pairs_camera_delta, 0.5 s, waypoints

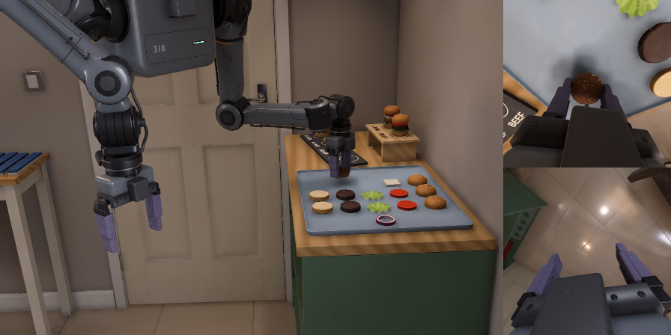R -220 123 957, 6 94 33, -64 28 -71, 94. L 280 12 1629, 6 95 32, -70 27 -66, 50. Base. Camera 1460, -6 -94 -33

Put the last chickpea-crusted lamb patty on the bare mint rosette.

R: position x=+0 y=+0 z=+0 | L: position x=+13 y=-74 z=+175 rotation rx=+0.1 ry=-4.8 rz=-1.6 grip=-2 | base forward=+0 left=+0 turn_left=+0.0
